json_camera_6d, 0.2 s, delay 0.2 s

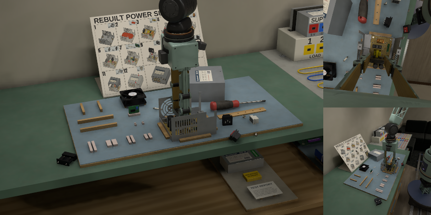R 61 8 1584, 4 89 46, 28 43 -86, 55. Base. Camera 816, -3 -89 -46
{"arm": {"position": [0.061, 0.008, 1.584], "rotation": [0.959, -0.164, 0.231, 0.280, 0.430, -0.858], "gripper": 0.055}, "base": [0.000, 0.000, 0.000]}

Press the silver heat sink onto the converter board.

{"arm": {"position": [0.061, 0.010, 1.586], "rotation": [0.959, -0.163, 0.231, 0.280, 0.431, -0.858], "gripper": 0.047}, "base": [0.000, 0.000, 0.000]}
